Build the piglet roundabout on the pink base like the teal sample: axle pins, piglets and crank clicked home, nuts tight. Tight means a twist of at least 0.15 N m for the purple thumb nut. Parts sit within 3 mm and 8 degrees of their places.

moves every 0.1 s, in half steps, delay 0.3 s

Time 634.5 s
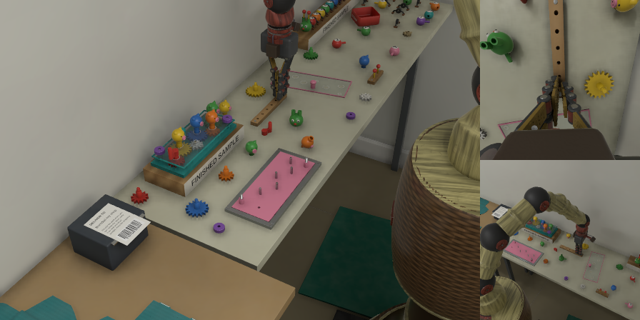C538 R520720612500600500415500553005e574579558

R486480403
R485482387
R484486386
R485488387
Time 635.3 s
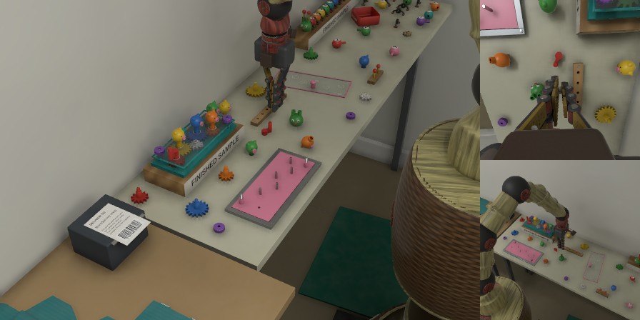C538 R514712577500600501415499553004e574564535

R484496386
R484496386
R483498387
R484500386
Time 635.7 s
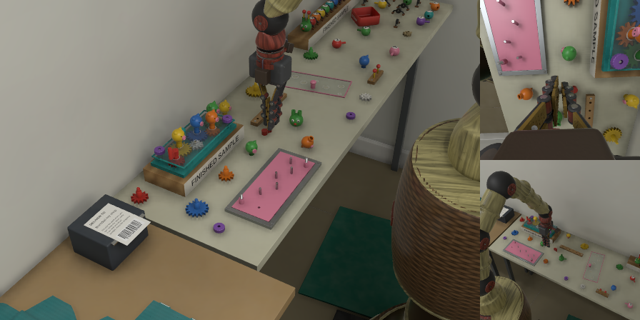C538 R510710550500600501415500553004e574560523

R484502386
R484506386497500499500
R481510385
R483518387
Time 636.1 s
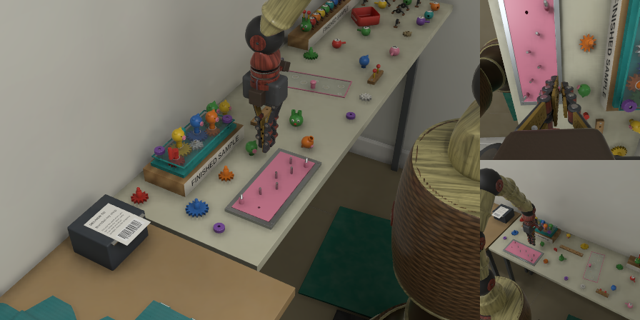C538 R507709529500600501415500553004e573557511

R485526395
R490536420
R493540450
R497532478
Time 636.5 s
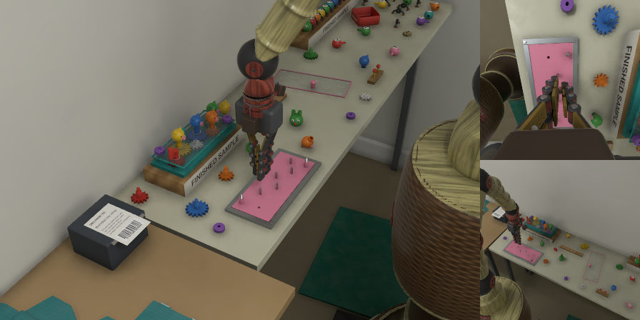C538 R503712505501600501415500553004e570558500

R499518496498500501500
R502508503
hold
R502504503
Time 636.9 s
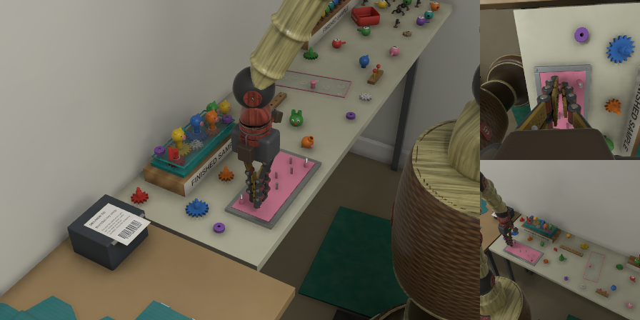C538 R501718495500600500415500553004e566561497

hold
R502502503
hold
hold
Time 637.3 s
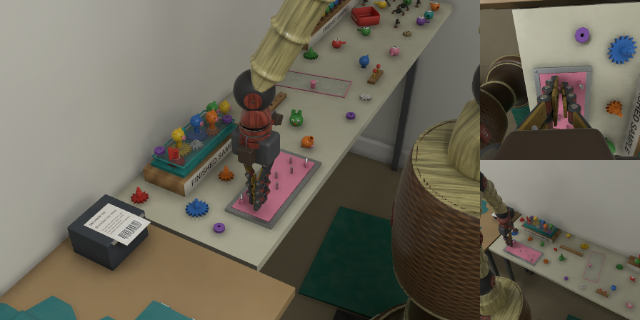C538 R501719496500600500415500553004e565562498

hold
R503504501
R503506501
R504510502
R502510503
R502510503
